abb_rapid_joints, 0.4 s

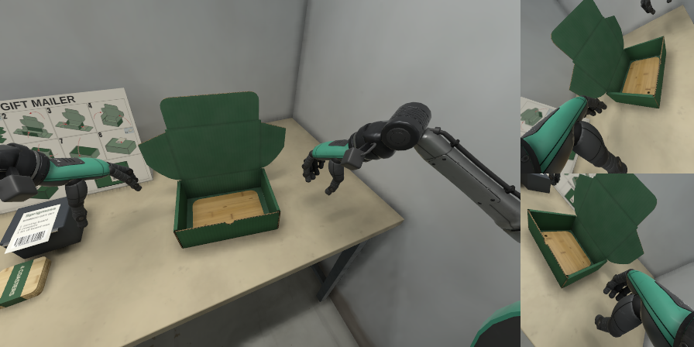R joints 23 58 -12 128 62 -79 11, 436 -220 153, -1 0 -100, 87 49 -1, 41, tips 15 19 124, 21 75 125, 4 74 125, -13 76 122, -27 78 109. L joints 22 51 -4 120 68 -85 -9, 450 249 155, 0 1 -100, -76 64 1, 96, tips 15 12 123, 21 -106 124, 4 -106 125, -13 -107 121, -28 -104 102. Torso joints 293. Base. Head -10 38. Camera 118 -15 504, 72 -14 -68, -17 -99 1
T_ROB_R: MoveAbsJ [22.8,57.7,-12.1,127.7,62.2,-79.2,11.5], vmax, fine, tool0;
T_ROB_R: g_MoveTo 40.9;
T_ROB_R: Set_thumb [15.3,18.9,124.4];
T_ROB_R: Set_index [20.8,75.2,125.3];
T_ROB_R: Set_middle [4.2,74.4,124.8];
T_ROB_R: Set_ring [-12.5,75.7,121.5];
T_ROB_R: Set_little [-27.4,77.8,109.3];
T_ROB_L: MoveAbsJ [21.6,50.6,-4.0,119.8,68.0,-84.8,-9.3], vmax, fine, tool0;
T_ROB_L: g_MoveTo 96.0;
T_ROB_L: Set_thumb [14.9,12.2,122.8];
T_ROB_L: Set_index [21.0,-105.9,123.8];
T_ROB_L: Set_middle [3.9,-106.4,125.3];
T_ROB_L: Set_ring [-12.7,-107.4,121.1];
T_ROB_L: Set_little [-28.0,-104.5,102.1];
Set_torso [293.0];
Set_base [0.0,0.0,0.0];
Set_head [-9.9,38.4];

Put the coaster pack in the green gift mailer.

T_ROB_R: MoveAbsJ [22.8,57.7,-12.1,127.6,62.2,-79.2,11.4], vmax, fine, tool0;
T_ROB_R: g_MoveTo 41.0;
T_ROB_R: Set_thumb [15.2,18.6,124.8];
T_ROB_R: Set_index [20.7,74.5,125.4];
T_ROB_R: Set_middle [4.2,73.8,124.6];
T_ROB_R: Set_ring [-12.5,74.9,122.0];
T_ROB_R: Set_little [-27.3,77.9,109.3];
T_ROB_L: MoveAbsJ [2.7,52.6,14.5,120.2,76.7,-82.9,-31.6], vmax, fine, tool0;
T_ROB_L: Set_thumb [15.0,12.4,122.7];
T_ROB_L: Set_index [21.1,-106.0,123.8];
T_ROB_L: Set_middle [3.9,-106.7,125.2];
T_ROB_L: Set_ring [-12.7,-107.9,121.2];
T_ROB_L: Set_little [-28.0,-104.2,102.5];
Set_base [0.0,-0.2,0.0];
Set_head [-10.0,38.3];
